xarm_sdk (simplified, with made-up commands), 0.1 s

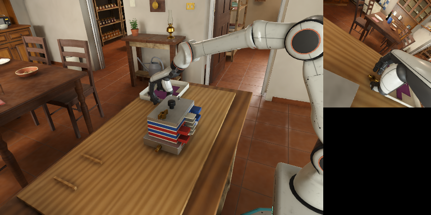R 732 -151 62, 1 0 -100, 100 -8 1, 38, tips 21 37 177, 34 96 178, 8 96 178, -14 57 94, -30 55 84. Base. Camera 302 627 566, 41 -75 -52, -89 -46 -5
arm.set_servo_cartesian([732.1, -151.2, 62.2, 179.7, -0.1, 85.3])
arm.set_gripper_position(238)
arm.move_thumb(21.3, 36.5, 176.9)
arm.move_index(33.9, 95.9, 178.3)
arm.move_middle(8.5, 96.0, 178.0)
arm.move_ring(-14.1, 57.1, 94.2)
arm.move_little(-30.0, 55.4, 84.2)
base.move(0.0, 0.0, 0.0)

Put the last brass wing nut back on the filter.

arm.set_servo_cartesian([731.3, -151.4, 50.8, 180.0, 0.1, 85.3])
arm.set_gripper_position(231)
arm.move_thumb(21.4, 38.4, 176.9)
arm.move_index(33.9, 93.9, 178.3)
arm.move_middle(8.5, 94.5, 178.0)
arm.move_ring(-14.2, 57.1, 94.4)
arm.move_little(-30.1, 55.5, 83.5)
base.move(0.3, 0.0, 0.0)
